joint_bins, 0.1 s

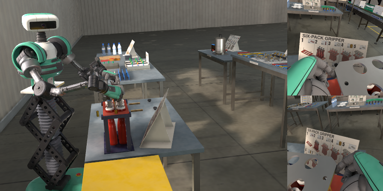R joints 44 37 -7 61 84 -84 -10, 570 -305 334, -21 66 -72, 95 30 0, 32, tips 14 14 124, 15 79 125, 7 43 74, -10 40 67, -21 39 60. L joints 32 24 -47 118 13 -70 91, 488 -42 331, 21 -67 -72, -95 -30 0, 32, tips 14 -14 125, 15 -79 125, 6 -43 74, -10 -40 66, -21 -39 60. Torso joints 356. Base. Camera 1014 -1834 799, -17 94 -28, 99 16 -5

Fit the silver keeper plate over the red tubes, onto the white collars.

127 128 128 129 128 128 128 87 128 128 128 128 128 128 128 128 128 128 128 128 128 128 128 127 128 128 127 127 129 128 84 128 128 128 128 128 128 128 128 128 128 128 128 128 128 128 128 128 128 128
